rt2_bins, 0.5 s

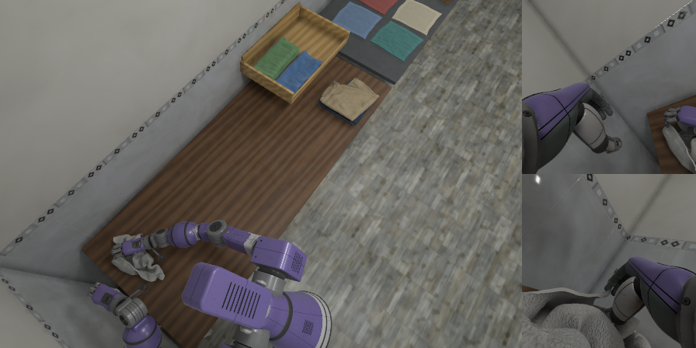R 759 -12 67, 61 42 -67, 55 39 74, 34, tips 15 22 124, 21 71 125, 4 72 125, -12 72 122. L 636 124 312, 41 -2 -91, -91 4 -41, 44, tips 15 -17 124, 21 -76 125, 4 -76 125, -12 -77 122. Base. Camera 82 20 1583, 11 -39 -91, -95 -32 2

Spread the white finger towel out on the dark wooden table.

0 129 132 130 128 128 128 193 128 132 128 128 123 128 128 123 128 128 123 128 128 128 128 128 128 128 137 128 128 128 128 128 128 128 128 128 128 128 128 128 128 128
